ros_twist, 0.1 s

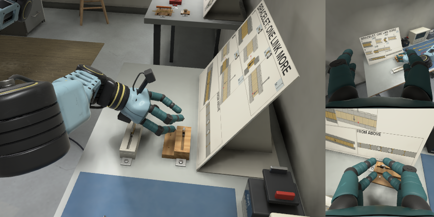R 566 25 65, 86 3 -50, 4 -100 0, 13, tips 19 -14 131, 19 14 131, -19 14 131, -19 -14 131. L 387 310 393, 84 -46 -30, -51 -85 -15, 112, tips 19 66 131, 19 -66 131, -19 -66 131, -19 66 131. Base. Camera 461 -543 527, 11 79 -60, 99 -11 3

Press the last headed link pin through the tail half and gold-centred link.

right_twist: {linear: {x: 0.000, y: 0.000, z: 0.000}, angular: {x: 0.00, y: 0.00, z: 0.00}}
right_gripper: {position: 0.013}
right_thumb: {thumb_x: 0.000, thumb_y: 0.000, thumb_z: 0.000}
right_index: {index_x: 0.000, index_y: 0.000, index_z: 0.000}
right_middle: {middle_x: 0.000, middle_y: 0.000, middle_z: 0.000}
right_ring: {ring_x: 0.000, ring_y: 0.000, ring_z: 0.000}
left_twist: {linear: {x: 0.000, y: 0.000, z: 0.000}, angular: {x: 0.00, y: 0.00, z: 0.00}}
left_gripper: {position: 0.112}
left_thumb: {thumb_x: 0.000, thumb_y: 0.000, thumb_z: 0.000}
left_index: {index_x: 0.000, index_y: 0.000, index_z: 0.000}
left_middle: {middle_x: 0.000, middle_y: 0.000, middle_z: 0.000}
left_ring: {ring_x: 0.000, ring_y: 0.000, ring_z: 0.000}
cmd_vel: {linear: {x: 0.000, y: 0.000}, angular: {z: 0.00}}
